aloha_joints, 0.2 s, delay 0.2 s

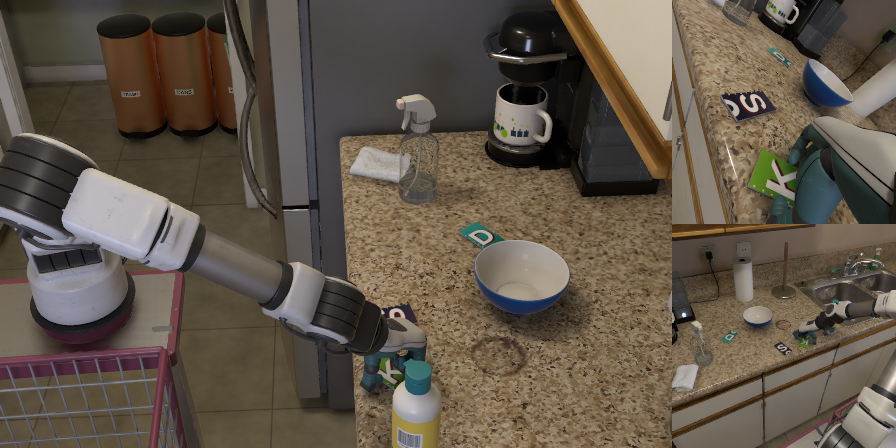R joints -11 -45 -123 110 -6 25 -68, 22 -603 -2, -4 -3 -100, 57 -82 0, 26, tips 17 18 107, 16 75 108, 6 43 72, -10 40 64. Camera -834 -478 951, 79 -4 -61, -7 -100 -3
[-0.192, -0.781, -2.142, 1.923, -0.098, 0.440, -1.179, 0.27, 0.017, 0.018, 0.107, 0.016, 0.075, 0.108, 0.006, 0.043, 0.072, -0.010, 0.040, 0.064]

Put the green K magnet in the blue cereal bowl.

[-0.185, -0.746, -2.109, 1.894, -0.079, 0.499, -1.154, 0.11, 0.017, 0.025, 0.105, 0.017, 0.068, 0.106, 0.006, 0.043, 0.069, -0.010, 0.040, 0.061]
